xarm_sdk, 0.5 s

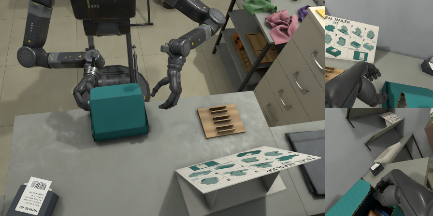R 527 -89 914, 90 34 -29, 37 -93 7, 0, tips 16 39 124, 20 53 125, 4 52 126, -12 49 121, -29 50 110. L 552 178 961, 29 -68 -68, -92 -40 1, 48, tips 15 -15 124, 21 -78 125, 4 -78 125, -12 -79 122, -27 -81 109. Base. Camera 1074 31 1800, -49 16 -86, 16 98 9
right.set_servo_cartesian([527.1, -89.1, 914.3, 165.9, -72.9, 35.3])
right.set_gripper_position(0)
right.move_thumb(15.6, 39.0, 124.4)
right.move_index(20.4, 53.5, 125.2)
right.move_middle(3.6, 51.6, 125.8)
right.move_ring(-12.3, 48.6, 120.8)
right.move_little(-29.0, 50.2, 109.8)
left.set_servo_cartesian([552.1, 178.3, 960.6, 179.2, -47.3, -66.0])
left.set_gripper_position(422)
left.move_thumb(15.3, -15.5, 124.2)
left.move_index(20.9, -78.3, 125.4)
left.move_middle(4.1, -78.1, 125.3)
left.move_ring(-12.2, -78.8, 121.6)
left.move_little(-27.3, -80.7, 109.3)
base.move(0.0, 0.0, 0.0)

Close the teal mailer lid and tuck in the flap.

right.set_servo_cartesian([527.4, -89.0, 910.3, 167.6, -72.2, 33.8])
right.move_thumb(16.6, 55.1, 118.4)
right.move_index(20.6, 44.6, 121.2)
right.move_middle(4.6, 42.1, 120.4)
right.move_ring(-12.5, 48.4, 120.9)
right.move_little(-29.2, 49.8, 109.6)
left.set_servo_cartesian([556.7, 171.0, 1003.9, 174.6, -29.8, -76.5])
left.move_thumb(15.4, -15.6, 124.3)
left.move_index(21.1, -78.7, 125.2)
left.move_middle(4.1, -78.3, 125.2)
left.move_ring(-12.2, -78.4, 121.7)
left.move_little(-27.3, -80.8, 109.3)
base.move(-0.1, 0.1, 0.0)
